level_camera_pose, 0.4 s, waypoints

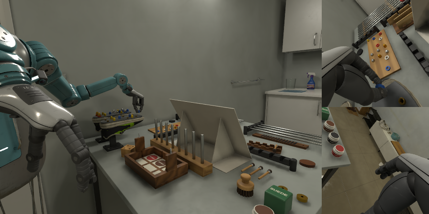R -165 142 258, 0 100 0, 93 0 -38, 96, tips 15 -12 123, 21 106 124, 4 106 125. L -147 220 1103, 0 100 0, -69 0 -73, 2, tips 15 -34 125, 16 -58 125, 7 -44 65. Base. Camera 416, -1 18 98, 100 4 0
R459535315500600500593500462096t500500500i500500500m500500500 L463555526500600500431500427002t500500500i500500500m500500500 B500500500

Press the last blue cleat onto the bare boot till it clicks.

L463558526500600500431500427000t501493498i501506498 B500499500
